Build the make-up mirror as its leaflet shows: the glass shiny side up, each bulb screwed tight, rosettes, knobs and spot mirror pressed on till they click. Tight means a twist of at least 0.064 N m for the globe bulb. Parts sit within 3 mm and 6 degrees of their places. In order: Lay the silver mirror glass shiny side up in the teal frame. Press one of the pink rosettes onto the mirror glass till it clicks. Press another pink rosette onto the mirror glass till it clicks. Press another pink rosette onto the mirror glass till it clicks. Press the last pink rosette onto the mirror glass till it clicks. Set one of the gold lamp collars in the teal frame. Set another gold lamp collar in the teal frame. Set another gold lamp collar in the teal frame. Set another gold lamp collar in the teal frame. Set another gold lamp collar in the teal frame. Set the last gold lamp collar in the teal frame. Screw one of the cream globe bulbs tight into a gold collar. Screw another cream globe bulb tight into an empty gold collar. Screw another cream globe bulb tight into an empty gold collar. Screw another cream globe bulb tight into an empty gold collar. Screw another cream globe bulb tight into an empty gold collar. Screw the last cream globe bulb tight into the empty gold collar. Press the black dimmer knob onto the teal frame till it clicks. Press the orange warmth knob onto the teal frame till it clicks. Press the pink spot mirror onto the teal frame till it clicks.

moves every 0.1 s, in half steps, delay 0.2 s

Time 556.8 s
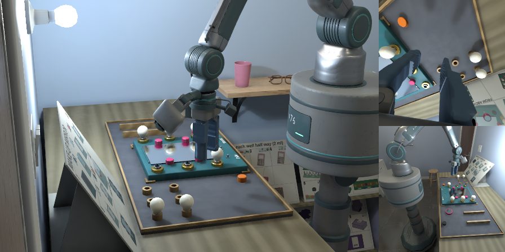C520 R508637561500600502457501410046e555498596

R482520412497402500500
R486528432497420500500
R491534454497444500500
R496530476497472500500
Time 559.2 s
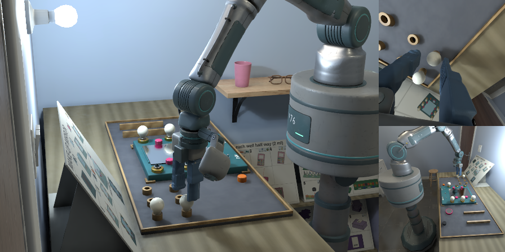C520 R502653533500600501559501419046e551520580

R499514504
R500504503498500499483
hold
hold
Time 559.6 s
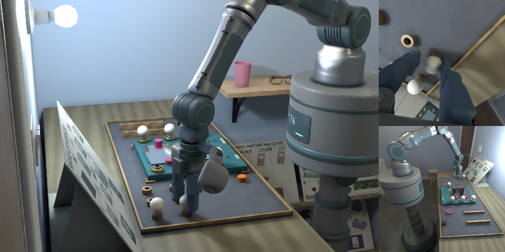C520 R502659534500600501559501419046e549525579

hold
R500494503
R500482503
R502466504
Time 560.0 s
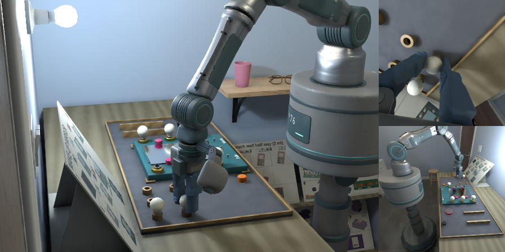C520 R502660534500600500559500419033e549525579

R501448514500488500500
R501438530500470500500
R499444554500442500500
R500458575502418501500
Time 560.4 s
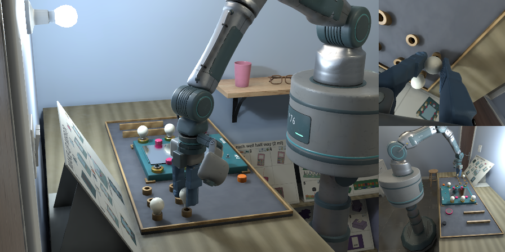C520 R502654535500600500562500421033e550520581

R499472590503402500500
R498482597503394500500
R497488598503392500500
R498492600503390500500
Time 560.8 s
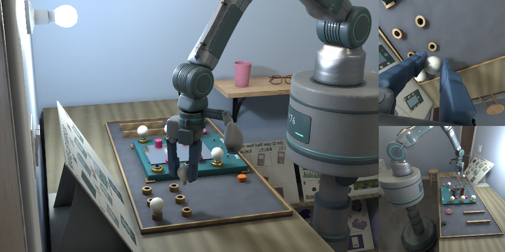C520 R501644549499600500595500467033e550508590

R498496600503390500500
R498500600503390500500
R498506600503390500500
R498510600503392500500
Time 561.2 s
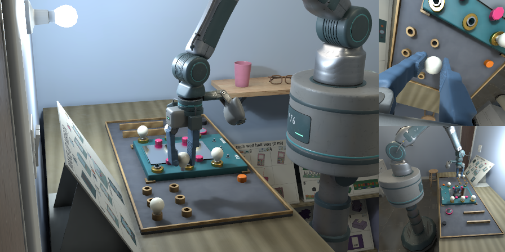C520 R500643570500600499588500548033e548501601

R498514594502398501500
R499514582502408501500
R500512560502432501500
R501508537502460501500
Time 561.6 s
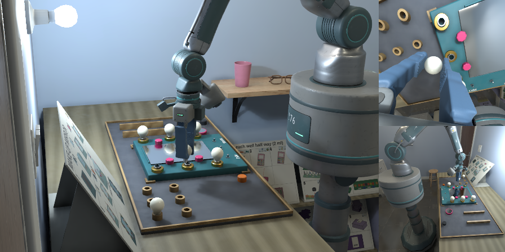C520 R500646591500600499526501597033e544499612

R502504517502482501500
R502500504502494501500
hold
hold
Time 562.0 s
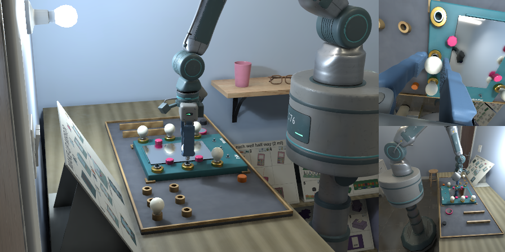C520 R499648600500600500491500600033e542499616

hold
hold
hold
R503498500
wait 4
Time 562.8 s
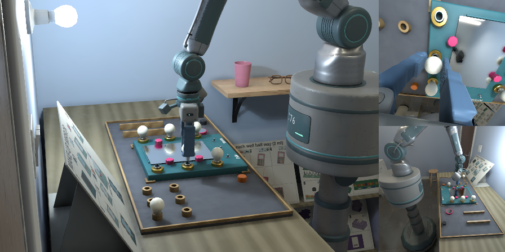C520 R500648600500600500490500600033e542499616

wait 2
R502500501
R501506498
R501510498498500499500
R503510500
R502508501
R502508501
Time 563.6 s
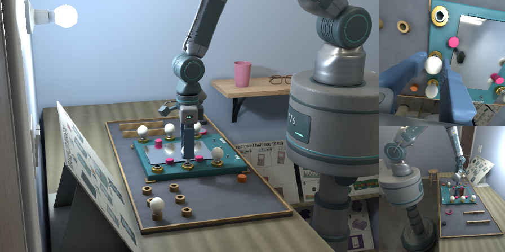C520 R499650600501600500490500600033e541501616

R502508501
R502508501
hold
R502498501
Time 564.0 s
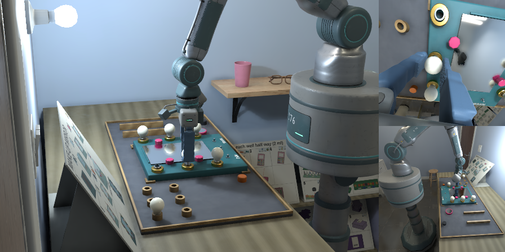C520 R499652600501600500490501600033e540503615

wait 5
R507498501500528500500
R510500500500560500500
R514500499501586498500
R515500494500604497500
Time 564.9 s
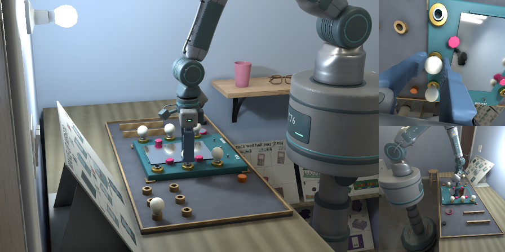C520 R500652600500600500498500600033e540502615

R515500491498612499500
R513500487498614499500
R510500485498614499500
R507500485498614499500
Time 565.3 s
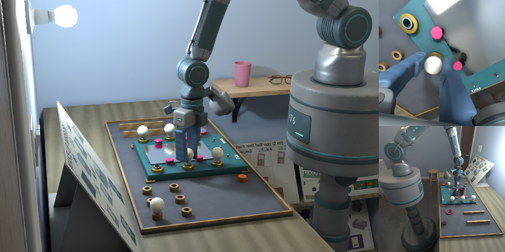C520 R503652599500600500566500575033e541502614

R503500484498614499500
R500500484497612500500
R496500483497612500500
R493500486497614500500
